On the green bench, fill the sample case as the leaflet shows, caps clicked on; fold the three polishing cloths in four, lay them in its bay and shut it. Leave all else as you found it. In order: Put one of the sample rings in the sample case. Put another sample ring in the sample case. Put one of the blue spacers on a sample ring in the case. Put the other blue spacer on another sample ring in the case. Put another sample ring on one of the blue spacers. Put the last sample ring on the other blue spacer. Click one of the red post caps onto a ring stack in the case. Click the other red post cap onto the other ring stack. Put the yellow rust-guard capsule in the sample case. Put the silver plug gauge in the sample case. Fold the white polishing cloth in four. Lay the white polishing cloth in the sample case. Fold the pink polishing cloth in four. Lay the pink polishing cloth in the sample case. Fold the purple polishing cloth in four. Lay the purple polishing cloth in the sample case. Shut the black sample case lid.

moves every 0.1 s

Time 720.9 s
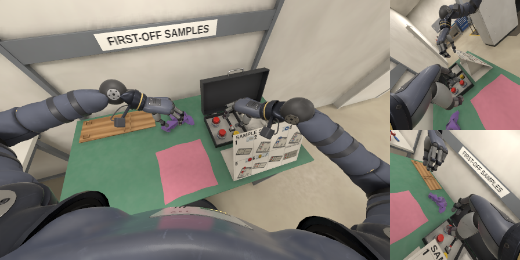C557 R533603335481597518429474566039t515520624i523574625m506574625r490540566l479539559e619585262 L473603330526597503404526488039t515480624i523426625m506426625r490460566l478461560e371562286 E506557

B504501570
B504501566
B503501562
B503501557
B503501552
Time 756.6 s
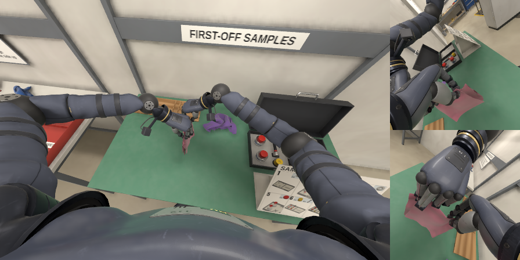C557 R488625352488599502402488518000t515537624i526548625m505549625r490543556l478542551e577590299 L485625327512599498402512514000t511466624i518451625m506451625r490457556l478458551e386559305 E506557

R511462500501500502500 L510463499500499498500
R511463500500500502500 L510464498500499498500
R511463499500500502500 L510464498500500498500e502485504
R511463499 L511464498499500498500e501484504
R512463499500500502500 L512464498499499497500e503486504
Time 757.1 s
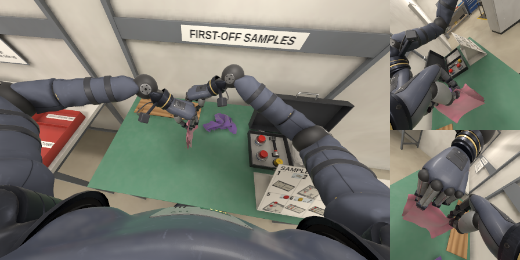C557 R493605351484599503403484518000t515538624i526548625m505549625r490543556l478542551e583584301 L491605327516599497402516513000t511465624i517451625m506451625r490457556l478458551e386551307 E506557

R513463499500500502500 L512464498e503487504
R514463499500499502500 L512464499500499498500e505485505
R513464499500499502500 L512465498500499498500e505485505
R512468499 L511469498499499498500e505488505
R510473499501500501500 L510474498499500498500e506490504
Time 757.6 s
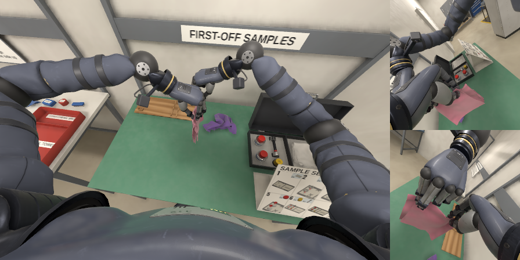C557 R499587351481598503403481517000t515538624i526548625m505549625r490543556l478542551e588577302 L497587326519598497402519511000t511465624i517451625m506451625r490457556l478458551e388545310 E506557

R508480499 L507480499
R507486500500500501500 L505487499
R504492500 L503493499
hold
hold
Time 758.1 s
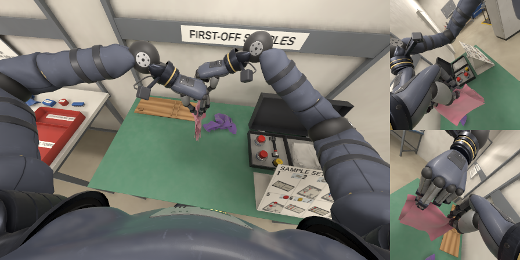C557 R501582350479598503404479517000t515538624i526548625m505549625r490543556l478542551e590574302 L499582326520598497403520511000t511465624i517451625m506451625r490457556l478458551e390542311 E506557

hold
hold
hold
hold
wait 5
B500500497
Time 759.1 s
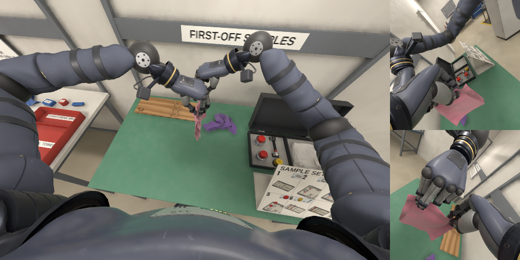C557 R501582350480598503404479517000t515538624i526548625m505549625r490543556l478542551e590574302 L499582326520598497403520511000t511465624i517451625m506451625r490457556l478458551e390542311 E506557

B500500491
B500500483
B500500476
R502499500 B500500470
Li502514494 B500500464
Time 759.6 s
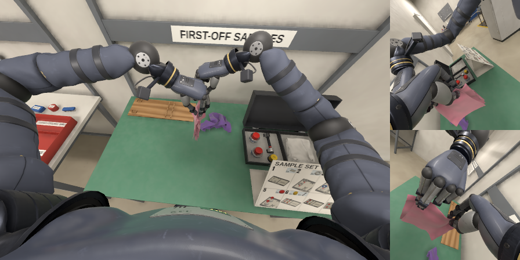C557 R502582350480598503404479517000t515538624i526548625m505549625r490543556l478542551e590574302 L499582326520598497403520511000t511465624i517451625m506451625r490457556l478458551e390542311 E506557

L501499499 B500500458
R501500500 B500500452
B500500447
L501500499 B500500442
B500500437
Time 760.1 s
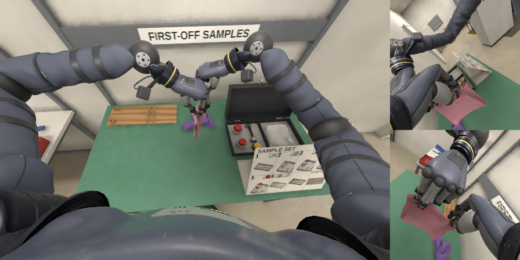C557 R502582350480598503404479517000t515538624i526548625m505549625r490543556l478542551e590574302 L499582326520598497403520511000t512465624i521452625m506451625r490457556l478458551e390542311 E506557

R502500500 B500500433
L501500499 B500500429
Rt503529487 B500500425
B500500422
B500500420
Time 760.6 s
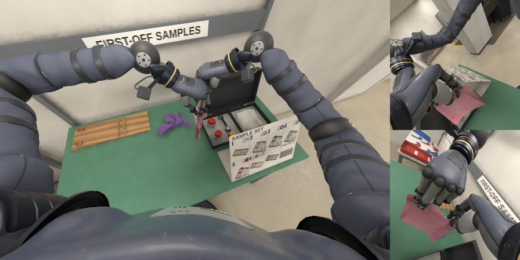C557 R502582350480598503404479517000t515538624i527548625m505549625r490543556l478542551e590574302 L499582326520598497403520511000t513465624i521452625m506451625r490457556l478458551e390542311 E506557

B500500418
B500500416
B500500415
B500500414
B500500415
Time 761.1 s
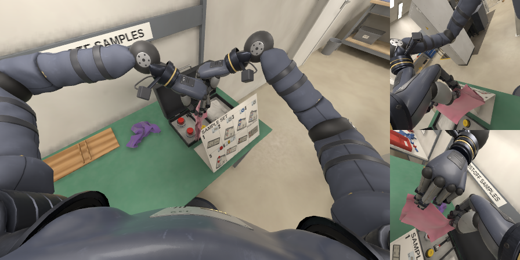C557 R502582350479598503404479517000t515538624i527548625m505549625r490543556l478542551e590574302 L499582326520598497403520511000t513465624i521452625m506451625r490457556l478458551e390542311 E506557

B500500415
B500500417
B500500418
B500500421
B500500423
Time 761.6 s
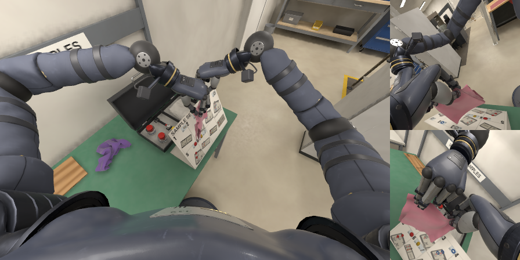C557 R502582350479598503404479517000t515538624i527548625m505549625r490543556l478542551e590574302 L499582326520598497403520511000t513465624i521452625m506451625r490457556l478458551e390542311 E506557

B500500427
Lt505471488 B500500430
B500500435
B500500439
B500500445
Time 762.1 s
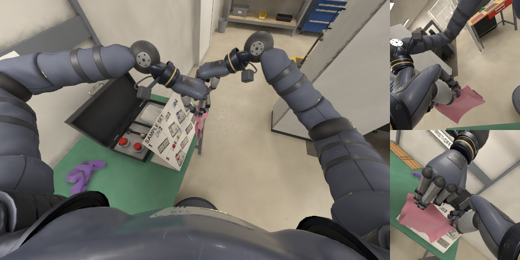C557 R502582350479598503404479517000t515538624i527548625m505549625r490543556l478542551e590574302 L499582326520598497403520511000t513465624i521452625m506451626r490457556l478458551e390542311 E506557

B500500450
R499499500 B500500455
B500500461
B500500468
R499500500 B500500474
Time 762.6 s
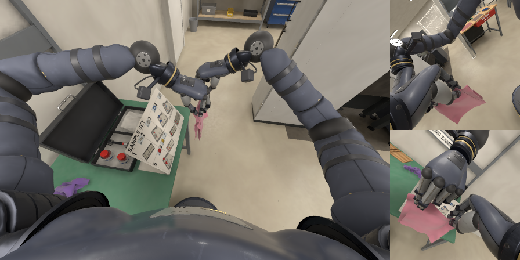C557 R502582350479598503404479517000t515538624i527548625m505549625r490543556l478542551e590574302 L499582326520598497403520511000t513465624i521451625m506451626r490457556l478458551e390542311 E506557

L498500499 B500500480
B500500487
R498500500 L498500500 B500500494
B503500499
B509500501
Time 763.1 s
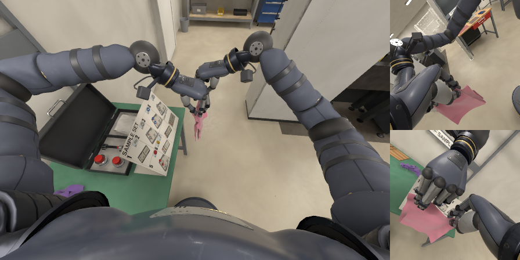C557 R501582350479598503404479517000t515538624i527548625m505549625r490543556l478542551e590574302 L499582326520598497403520511000t513465624i521451625m506451626r490457556l478458551e390542311 E506557

R500500502 B517500501
B526500501
L501501504 B534500501
B541500501
B548500500
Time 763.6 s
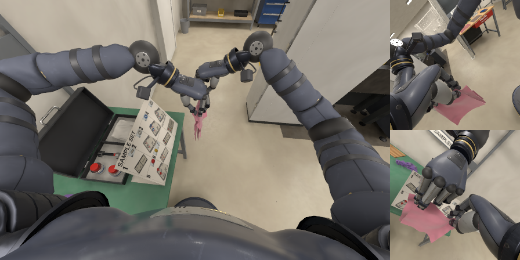C557 R501582350480598503404479517000t515538624i527548625m505549625r490543556l478542551e590574302 L499582326520598497403520511000t513465624i521451625m506451626r490457556l478458551e390542311 E506557

B553500500
B557500501
B561500501
B564500501
B566500501
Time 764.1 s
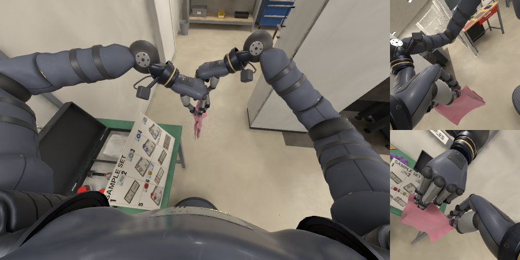C557 R502582350480598503404479517000t515538624i527548625m505549625r490543556l478542551e590574302 L499582326520598497403520511000t513465624i521451625m506451626r490457556l478458551e390542311 E506557

B566500501
B565500501
B563500501
B561500501
B557500501
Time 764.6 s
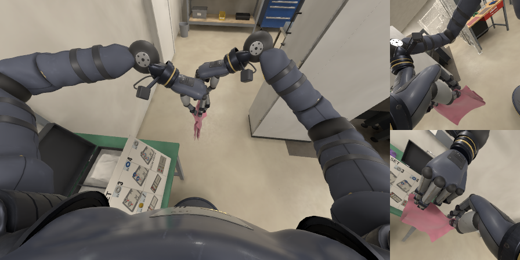C557 R501582350480598503404479517000t515538624i527548625m505549625r490543556l478542551e590574302 L499582326520598497403520511000t513465624i521451625m506451626r490457556l478458551e390542311 E506557

B551500501
B545500501
B539500500
B532500500
B524500500
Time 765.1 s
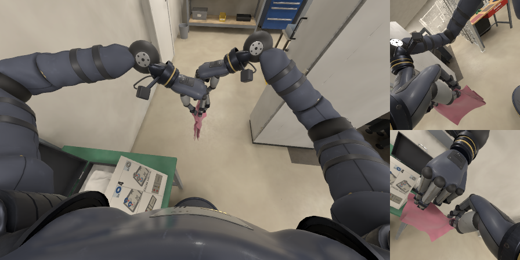C557 R501582350480598503404479517000t515538624i527548625m505549625r490543556l478542551e590574301 L499582326520598497403520511000t513465624i521451625m506451626r490457556l478458551e390542310 E506557

B515500500
B507500500
B502500503
B501500508
B501500516
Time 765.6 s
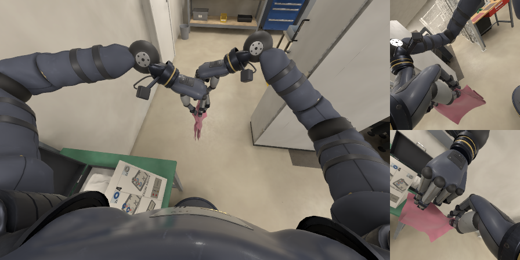C557 R501582350479598503404479517000t515538624i527548625m505549625r490543556l478542551e590574302 L499582326520598497403520511000t513465624i521451625m506451626r490457556l478458551e390542311 E506557

B502500523
L498501502500499499500 B503500530
R498501502 B505500536
R498500500 B505500543
B506500549
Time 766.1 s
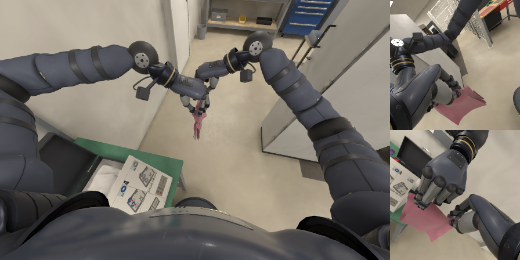C557 R501582350479598503404479517000t515538624i527548625m505549625r490543556l478542551e590574302 L499582326521598497403521510000t513465624i521451625m506451626r490457556l478458551e389542310 E506557

B506500554
B507500560
L499500499 B508501565
R499500501 B508501569
B508501572
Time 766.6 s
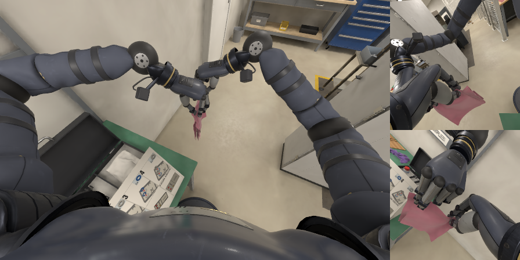C557 R501582350479598503404479517000t515538624i527548625m505549625r490543556l478542551e589574302 L499582326521598497403521510000t513465624i521452625m506451626r490457556l478458551e389542310 E506557

B509501576
R499499499 B510501579
L499500499 B510501581
B510501583
B510501584
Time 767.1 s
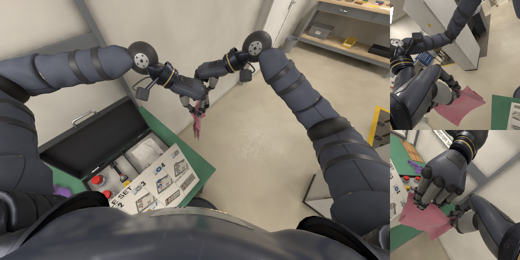C557 R501582350479598503404479517000t515538624i527548625m505549625r490543556l478542551e589574302 L498582326521598497403521510000t513465624i521452625m506451626r490457556l478458551e389542310 E506557

B510501584
B510501584
B509501583
B509501582
B509501580
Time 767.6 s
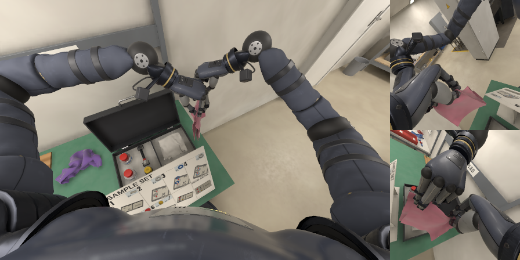C557 R501582350480598503404479517000t515538624i527548625m505549625r490543556l478542551e590574302 L498582326521598497403521510000t513465624i521452625m506451626r490457556l478458551e389542310 E506557

B510501578
Li498514494 B509501575
B508501571
B508501567
Lt506470487m498516491 B507501562
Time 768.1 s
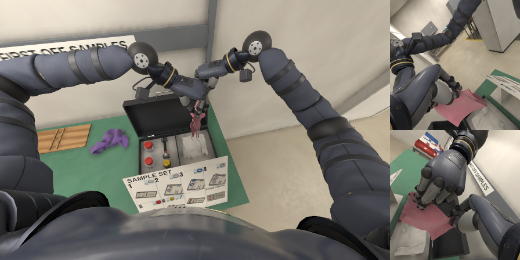C557 R501582350480598503404479517000t515538624i527548625m505549625r490543556l478542551e590574302 L498582326521598497403521510000t512465624i525455624m506450626r490457556l478458551e389542310 E506557

R501499499 Li495509495 B506501557
L501499499 B506501552
Li495510495 B506501546
R502500500 Li497511495 B505501540
B504501533
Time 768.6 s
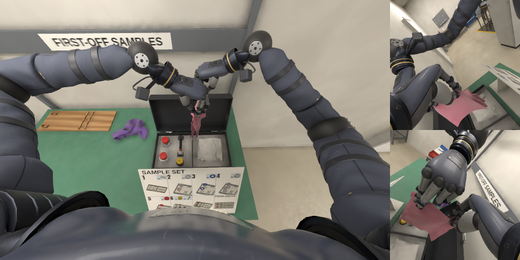C557 R501582350480598503404479517000t515538624i527548625m505549625r490543556l478542551e590574302 L499582326521598497403521510000t512465624i523456624m508450626r490457556l478458551e390542310 E506557

L501500499t506469487 B503501527
B502501520
B501501513
R502500500 L502500499 B500501506
R502500500
